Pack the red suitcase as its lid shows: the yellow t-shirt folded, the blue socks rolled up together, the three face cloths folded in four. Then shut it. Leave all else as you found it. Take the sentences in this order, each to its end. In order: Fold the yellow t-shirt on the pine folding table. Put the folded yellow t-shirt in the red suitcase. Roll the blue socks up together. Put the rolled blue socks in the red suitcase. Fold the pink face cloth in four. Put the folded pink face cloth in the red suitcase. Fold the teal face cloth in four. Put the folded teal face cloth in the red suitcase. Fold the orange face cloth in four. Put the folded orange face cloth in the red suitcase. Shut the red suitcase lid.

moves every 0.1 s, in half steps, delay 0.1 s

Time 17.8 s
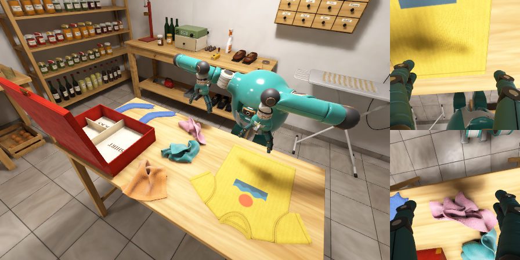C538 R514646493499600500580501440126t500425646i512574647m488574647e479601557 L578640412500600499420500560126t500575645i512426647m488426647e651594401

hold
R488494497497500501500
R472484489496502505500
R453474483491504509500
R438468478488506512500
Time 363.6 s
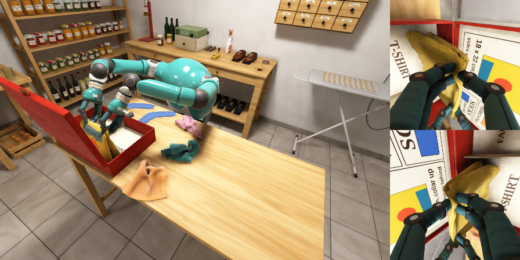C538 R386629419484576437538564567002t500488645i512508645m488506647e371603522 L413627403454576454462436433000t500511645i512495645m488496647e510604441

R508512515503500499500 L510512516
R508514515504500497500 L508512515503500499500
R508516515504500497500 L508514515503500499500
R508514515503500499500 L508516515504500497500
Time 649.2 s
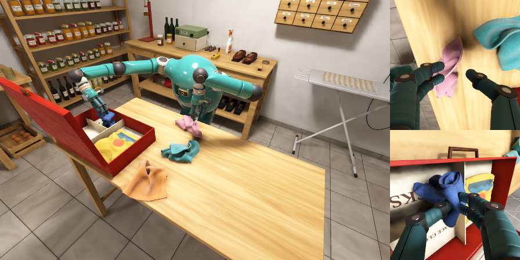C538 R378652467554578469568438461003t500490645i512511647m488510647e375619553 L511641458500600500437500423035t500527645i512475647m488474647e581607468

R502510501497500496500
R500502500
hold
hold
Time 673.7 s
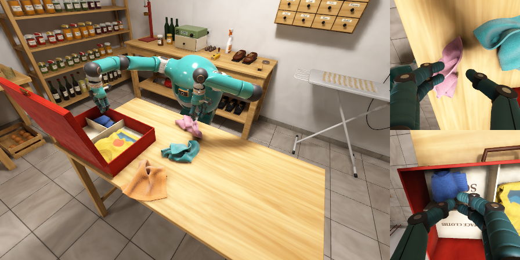C538 R375647471490599506586511451000t500493646i512510647m488510647e388603540 L511641458500600500437500423035t500527645i512475647m488474647e581607468

R487508505504500511500i500495500m500495500
R487506505505500509500t500503498i500498499m500498499
R486508507505500509500t500506497i500496498m500496498
R489508506507500510500t500510495i500493497m500493497
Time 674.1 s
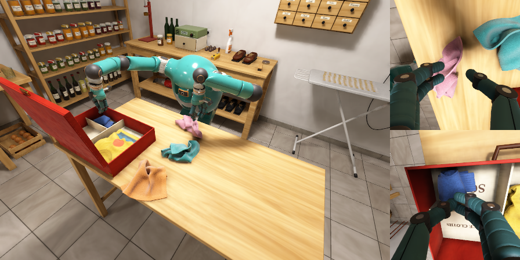C538 R372648472482598510585520452000t500496645i512506646m488506646e389604539 L511641458500600500437500423035t500527645i512475647m488474647e581607468

R489510506507500510500t500511494i500492496m500491496
R487510505505500509500t500504498i500497499m500497499
R486510507505500509500t500501500i500499500m500499500
R486510507507500510500
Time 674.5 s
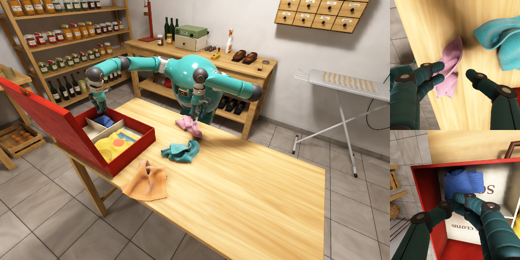C538 R369650473476596514584527453000t500497644i512505646m488505646e389604539 L511641458500600500437500423035t500527645i512475647m488474647e581607468

R487512505507500510500
R489516506505500509500t500501499i500499499m500499499
R488516508504500511500
R486516507504500511500
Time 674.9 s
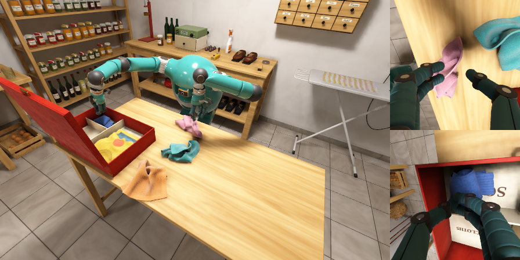C538 R366653475469593518581536454000t500496645i512505646m488505646e389606538 L511641458500600500437500423035t500527645i512475647m488474647e581607468

R489518504505500509500t500502499
R492520503507500510500
R494524504
R494526504503500504500
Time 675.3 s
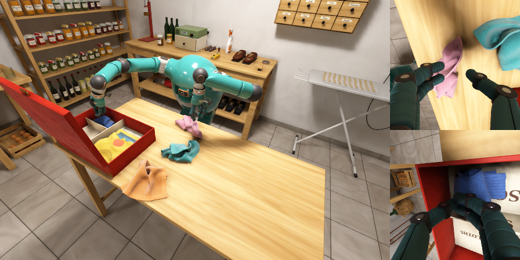C538 R364657476463591521579542456000t500496645i512506646m488505646e389608538 L511641458500600500437500423035t500527645i512475647m488474647e581607468

R495528502501500503500
R500528500e496508498
R503524499e497504501
R503516499t500506498i500497499m500497499
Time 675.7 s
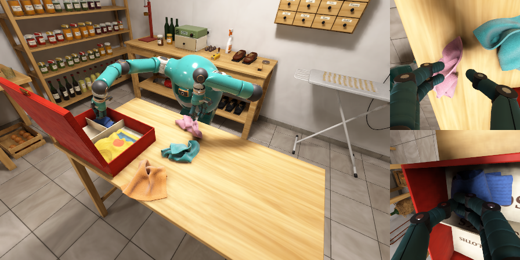C538 R363663476462590522578544456000t500496645i512506646m488505646e388610538 L511641458500600500437500423035t500527645i512475647m488474647e581606468

R501510498t500511495i500493497m500493497
Rt500515493i500490496m500489496
Rt500513493m500490495
hold
Rm500490495
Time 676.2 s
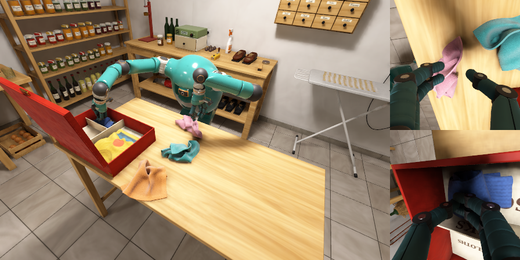C538 R363664476462590522578544456000t500500644i512505646m488504646e388611538 L511641458500600500437500423035t500527645i512475647m488474647e581607468

hold
hold
R499498502
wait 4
R501500498
R504502497
R506502496
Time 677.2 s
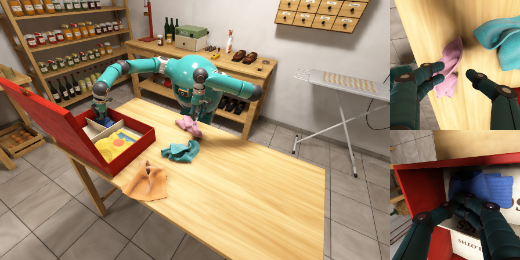C538 R363664476462590522578544456000t500500644i512505646m488504646e388611538 L511641458500600500437500423035t500527645i512475647m488474647e581607468

R509504495
R510504493
R510502493502500501500
R512500492
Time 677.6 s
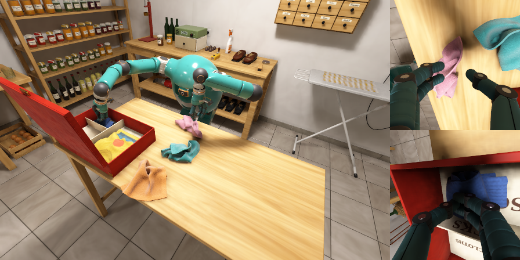C538 R365665475462590522578544456000t500500644i512505646m488504646e390611536 L511641458500600500437500423035t500527645i512475647m488474647e581607468

R512500492
R512500492
R511500494
R512500492
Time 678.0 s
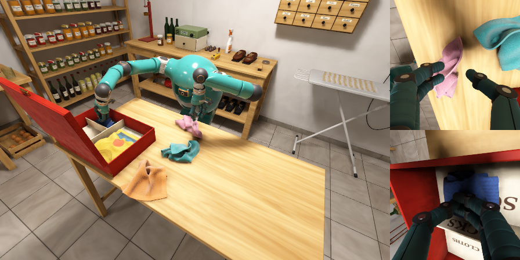C538 R367665473462590522578544456000t500500644i512505646m488504646e391611535 L511641458500600500437500423035t500527645i512475647m488474647e581607468

R512502492
R512502492
R511504494
R511504494
